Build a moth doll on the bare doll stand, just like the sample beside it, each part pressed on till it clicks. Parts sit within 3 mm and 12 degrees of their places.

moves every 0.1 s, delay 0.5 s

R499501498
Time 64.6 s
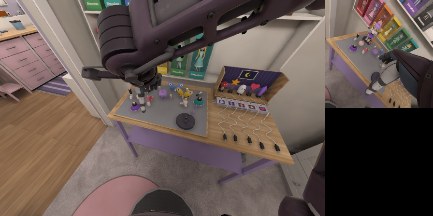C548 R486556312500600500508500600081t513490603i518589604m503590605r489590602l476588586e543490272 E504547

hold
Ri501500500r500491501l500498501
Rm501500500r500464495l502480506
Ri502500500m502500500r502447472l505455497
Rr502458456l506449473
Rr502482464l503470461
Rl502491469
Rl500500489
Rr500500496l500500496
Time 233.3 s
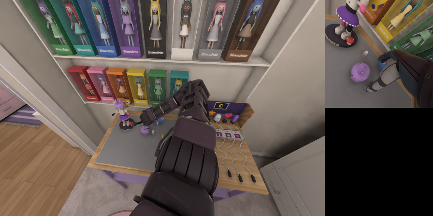C545 R472650361500600500486500599076t513495604i520583605m505584605r492533556l482532550e529566332 E432543

hold
R499501496
hold
hold
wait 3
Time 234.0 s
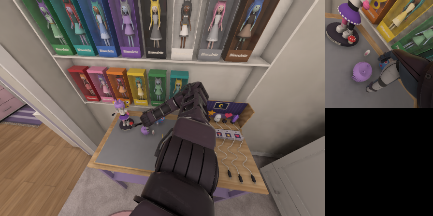C545 R472651361500600500486500599076t513495604i520583605m505584605r492533556l482532550e529566332 E432543

hold
R492504496
R486507495
R484508495499501499500
R487509496t500505500i500496500m500495500
R492516497
R496522497t500502500i500499500m500499500
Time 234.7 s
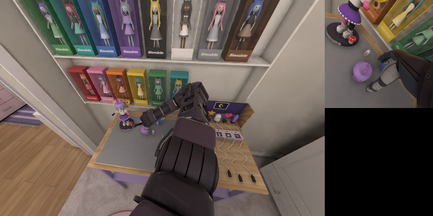C545 R472651361500600501486499599076t513495604i520583605m505584605r492533556l482532550e529567332 E432543

R499522497t500507501i500497500m500497500r500500499l500500499
R500517497t500503500i500499500m500498500
Rt500507501i500496501m500496500r500501498
R499504497t500497499i500501500m500501500r500500501l501500500
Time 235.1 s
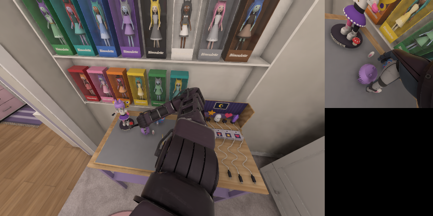C545 R467654360500600500487500599071t513498605i520581606m505581605r492533556l482532550e527575331 E432543

Ri500501500m500501500r500500501
Rt500502499i500497499m500494500
Rt500510500i500490500m500488500
Rt500506500i500490500m500490500
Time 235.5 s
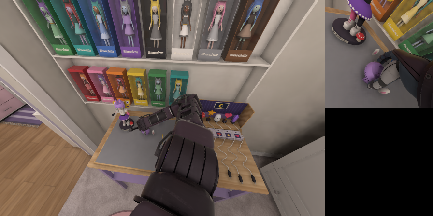C545 R466661360500600500487500599063t513503605i520578606m505578605r492533555l482532550e526580329 E432543

Rt499500500i500496500m500500499
Rt500504500i500501499m500499499
Rt500511500i500499500m500497499r500500498l500501499
Rt501516499i499496500m500493499l500500498
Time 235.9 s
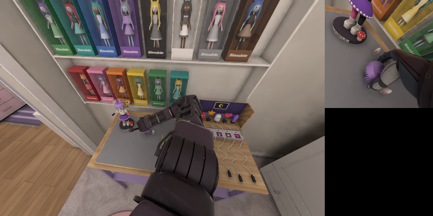C545 R466661360500600500487500599059t513503604i520576606m505574605r492534555l482532550e526580329 E432543

Ri499494500r500500497
Rt501514499i499493500m500491499l501500498
Rr500500498l501500498
Rr500500498
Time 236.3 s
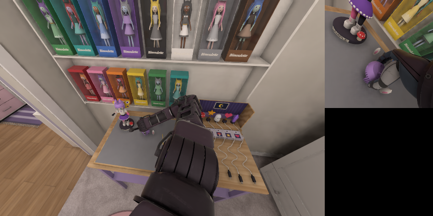C545 R466661360500600500487500599054t513505604i520572605m505572605r492534555l482533550e526580329 E432543

Rt500514499r500500498l500500498
hold
Rr500500498l500500498
R499493497
R499480496
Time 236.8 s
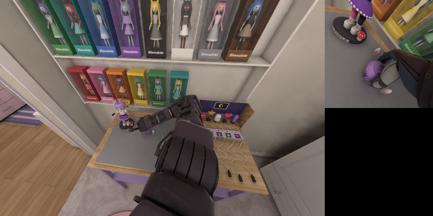C545 R466661360500600500487500599052t513507604i520572605m505571605r492533551l483533546e526580329 E432543

R500469496500492500500r500501499l500501499
R501465494500479500500
R502465492500469499500
R503466490500466499500
R504467489499465499500r500501499l500501499
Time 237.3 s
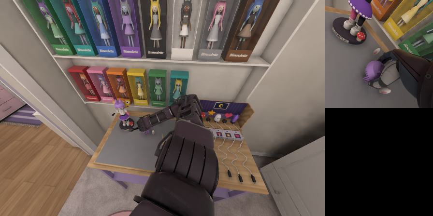C545 R467658360500600500487500599052t513507604i520572606m505571605r492533549l482533544e526578330 E432543

R505468488499464500500
R506469486499464500500
R508470483499465500500
R510471481500465499500r499501499
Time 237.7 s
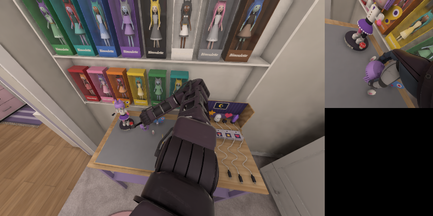C545 R467643359500600501453499588052t513507604i520571606m505571605r492534548l482534543e530557333 E432543

R511472480500465499500
R512474479500464499500
R512475478499464500500
R512477477499465500500
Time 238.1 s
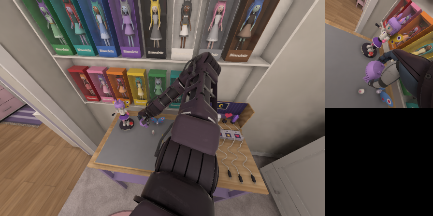C545 R470630354500600500417500556052t513507604i520571606m505571605r492535547l482535543e531534330 E432543

R513478476499465500500
R514480475500465499500
R514481474500465499500
R514483473500464499500
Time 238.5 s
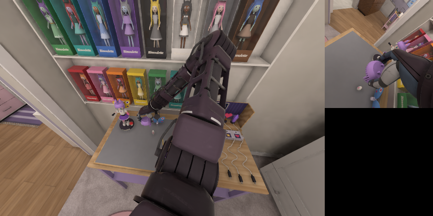C545 R475620346500600501401500511052t513507604i520571606m505571605r491536547l482535542e534522324 E432543

R514484473499464500500
R515484473499464500500
R515484473500465500500
R515485472500464499500
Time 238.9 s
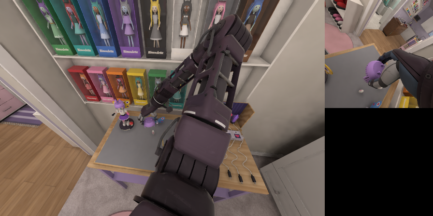C545 R482611337500600501407501464052t513507604i520571606m505571605r491536547l482535542e536514319 E432543

R515487471500464499500e504506502
R515489471499465499500
R515491471499465500500
R513497474500472500500
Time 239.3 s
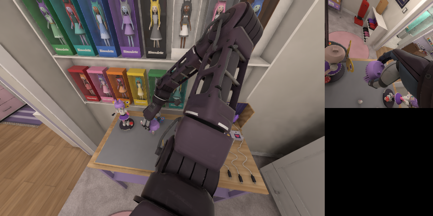C545 R488604327500600501435501424052t513507604i520571606m505571605r491536547l482535542e537510315 E432543

R511506477500482500500
R507510484
Rt499514499
R498503497
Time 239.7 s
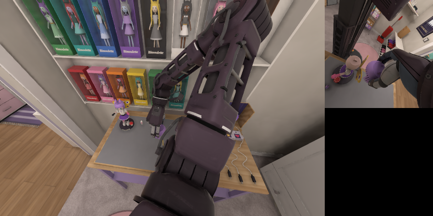C545 R496599316500600500478501402052t513507604i520571606m505571605r491536547l482535542e537507313 E432543

R497501498500500500500
hold
hold
hold
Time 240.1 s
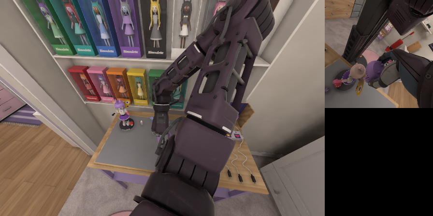C545 R500601310500600500494500400052t513507604i520571606m505571605r491536547l482535542e537506313 E432543

hold
hold
hold
hold
R495502499
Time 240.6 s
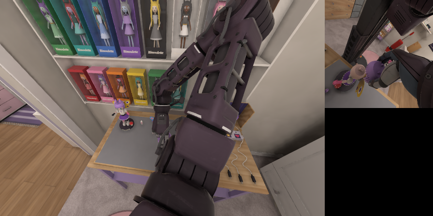C545 R500601309500600500494500400052t512507604i520571606m505571605r491536547l482535542e537506313 E432543

hold
hold
hold
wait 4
R504502498501499499500t501514499m500492499
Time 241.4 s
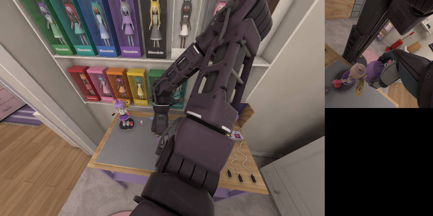C545 R499601310500600500494500400052t512507604i520571606m505571605r491536547l482535542e537507313 E432543

R511503498
R514503497500498500500
R512503497
R509504498
R506505499501499499500
R502509499
R499513498
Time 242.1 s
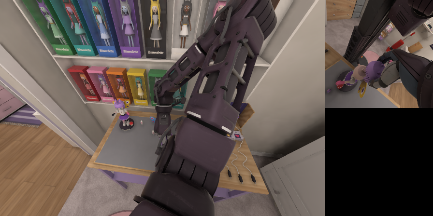C545 R504602309500600500495500400052t513507604i520571606m505571605r491536547l482535542e538506311 E432543

R498516498
R497517498
R497517498
R497516499
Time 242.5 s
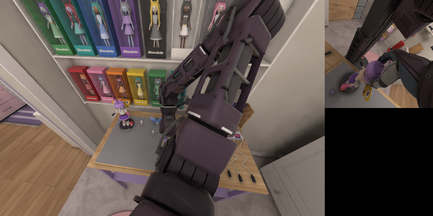C545 R507604309501600501497501400052t513507604i520571606m505571605r491536547l482535542e539506311 E432543

R498513499
R498510498
R497506498
R497503498
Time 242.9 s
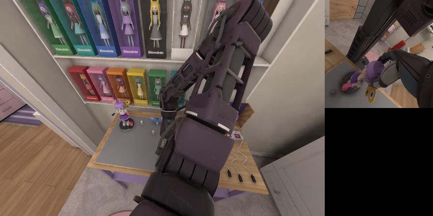C545 R507610309501600501497501400052t513507604i520571606m505571605r491536547l482535542e537510315 E432543

hold
hold
R498504498t502519498i499491499m500490499
R498506498t502520497i499490499m500489498
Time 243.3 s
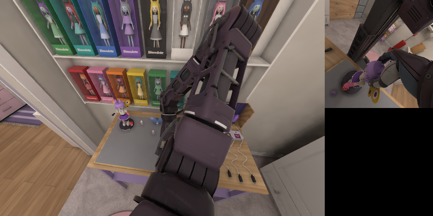C545 R507614309501600500497500400052t513507604i520571606m505571605r491536547l482535542e536513318 E432543

R498508499t502521497
R498507499
hold
R497506499
hold
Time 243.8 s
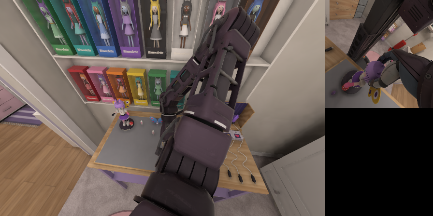C545 R507615309501600501497501400051t513507604i520571605m505571605r491536547l482535542e536513318 E432543

hold
hold
R498508499t502530494i499487499m500486498
R498510500t502534492i499485498m500484497
Rt502536492i499482498m500482496
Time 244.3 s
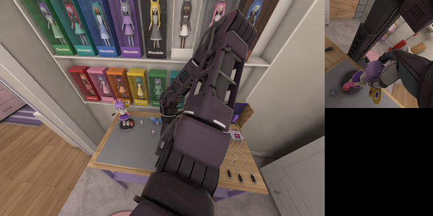C545 R507615309501600501497501400051t513507604i520571605m505570605r491536547l482535542e536514319 E432543

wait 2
R497511501t503541488i498480497m500480495
R497513501t504547483i498477495m500476493
R497513501t504548482i498476495
hold
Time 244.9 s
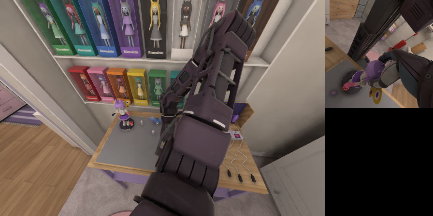C545 R507616310501600501497501400050t513507604i520570605m505569604r491536547l482535542e536514320 E432543

hold
hold
hold
R498507500
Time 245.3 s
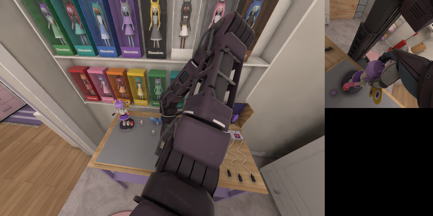C545 R507616310501600501497501400049t513508604i520570605m505569604r491536547l482535542e536515321 E432543

R498503500
R498501499
R498500499t503538490i498482498m500481496
R498499499t501513499i499493500m500493499
Rt500499500i500501500m500500499
Rt500496500i500502500m500502500
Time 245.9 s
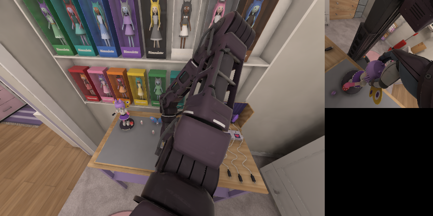C545 R507616310501600500497500400049t512508604i520570605m505570604r491536547l482535542e536514320 E432543

Rt500495500i500504500m500504500
Rt500489499i500511500m500511500r500500503l501498502
Rt500493500i500509500m500511500r500499503l500499504
Rt500498500i500502500m500504500r500498505l500499503
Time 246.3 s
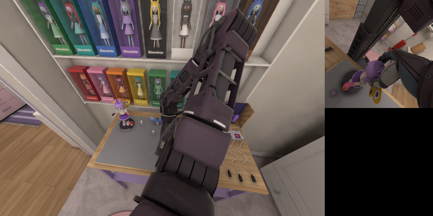C545 R507615309501600500497500400052t512507604i520572605m505571605r491536547l482535542e536514319 E432543

Rm500497500r500499503l500500505
Rt500503500i500497500
Rr500500502l501500503
hold
